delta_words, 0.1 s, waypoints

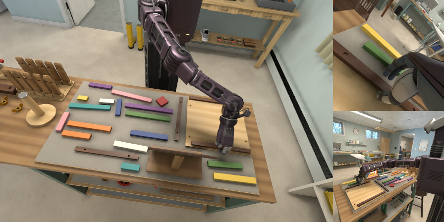R 293 620 281, 1 100 0, -10 0 -99, 31, tips 13 17 104, 20 59 105, 5 60 105, -8 34 52, -18 33 48. Base. Camera 665, 7 81 59, 100 -9 0

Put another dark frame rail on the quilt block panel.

R left 2 up 21 away 5 close 2t500502500i500501500m500499500r500500502l500499501 B500500500
